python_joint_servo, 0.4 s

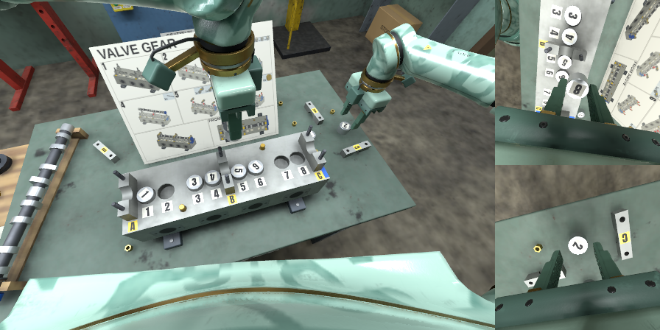R joints 82 50 -85 81 -129 97 79, 545 -340 60, 0 0 -100, -98 -22 0, 50. L joints 114 16 -93 110 137 -105 49, 386 9 242, 1 0 -100, 98 22 1, 34. Torso joints 302. Base. Head -3 61. Camera 146 -4 519, 49 -3 -87, -6 -100 0
right.servo_j([1.436, 0.874, -1.491, 1.415, -2.246, 1.692, 1.384])
right.gripper.move(0.050)
left.servo_j([1.991, 0.271, -1.621, 1.914, 2.390, -1.826, 0.849])
left.gripper.move(0.034)
torso.move(0.302)
base.move(0.000, 0.000, 0.000)
head.move(-0.060, 1.063)

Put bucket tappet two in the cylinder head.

right.servo_j([1.435, 0.874, -1.490, 1.418, -2.248, 1.690, 1.387])
left.servo_j([1.890, -0.036, -1.641, 1.656, 2.280, -1.780, 0.880])
left.gripper.move(0.024)
